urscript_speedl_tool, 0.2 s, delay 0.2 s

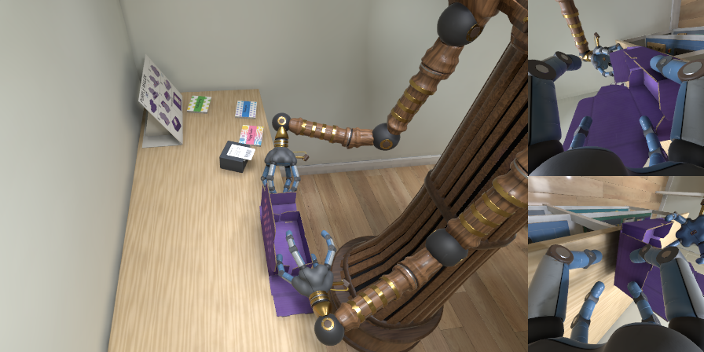R 113 1029 876, 0 66 -75, -56 -62 -54, 73, tips 0 -46 179, 46 0 179, 0 46 179, -46 0 179. L 175 981 590, -18 11 98, 56 83 1, 155, tips 0 87 179, 87 0 179, 0 -87 179, -87 0 179. Base. Camera 1107, 3 73 68, 100 -5 0

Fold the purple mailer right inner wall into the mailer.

speedl(in_tool([0.042, 0.045, 0.037, 0.00, 0.00, 0.00]), a=5) # right
rq_move(159) # right
set_thumb([0.000, 0.000, 0.000]) # right
set_index([0.000, 0.000, 0.000]) # right
set_middle([0.000, 0.000, 0.000]) # right
set_ring([0.000, 0.000, 0.000]) # right
speedl(in_tool([0.000, 0.000, 0.000, 0.00, 0.00, 0.00]), a=5) # left
rq_move(54) # left
set_thumb([0.000, 0.000, 0.000]) # left
set_index([0.000, 0.000, 0.000]) # left
set_middle([0.000, 0.000, 0.000]) # left
set_ring([0.000, 0.000, 0.000]) # left
set_base([0.000, 0.000, 0.00])
